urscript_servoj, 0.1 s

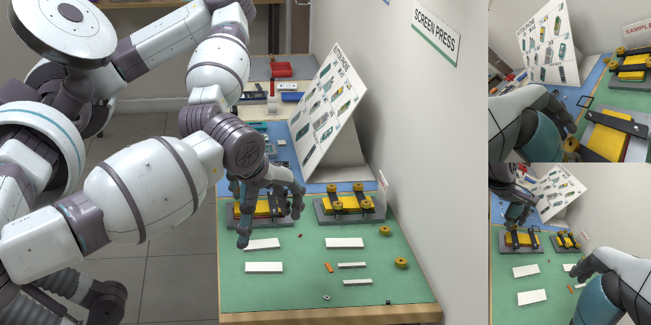R joints -7 99 60 118 112 -65 -13, 610 -349 165, -1 0 -100, 66 75 0, 119, tips 21 -14 152, 33 130 154, 9 130 154. L joints 154 15 -109 125 94 -104 160, 556 -12 61, 2 5 -100, -55 -84 -5, 30, tips 21 -32 153, 34 -83 154, 9 -83 155. Torso joints 279. Camera 593 -1417 838, -2 89 -45, 100 1 -2
servoj([-0.1307, 1.7231, 1.0446, 2.0645, 1.9518, -1.1323, -0.2347]) # right
rq_move(0) # right
set_thumb([0.021, -0.014, 0.152]) # right
set_index([0.033, 0.130, 0.154]) # right
set_middle([0.009, 0.130, 0.154]) # right
servoj([2.6848, 0.2569, -1.8957, 2.1785, 1.6345, -1.8211, 2.7915]) # left
rq_move(190) # left
set_thumb([0.021, -0.032, 0.153]) # left
set_index([0.034, -0.083, 0.154]) # left
set_middle([0.009, -0.083, 0.155]) # left
set_torso([0.279])

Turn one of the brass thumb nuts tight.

set_index([0.034, 0.130, 0.153]) # right
servoj([2.6836, 0.2564, -1.8965, 2.1790, 1.6333, -1.8205, 2.7927]) # left
rq_move(210) # left
set_thumb([0.021, -0.038, 0.153]) # left
set_index([0.034, -0.079, 0.154]) # left
set_middle([0.009, -0.077, 0.155]) # left
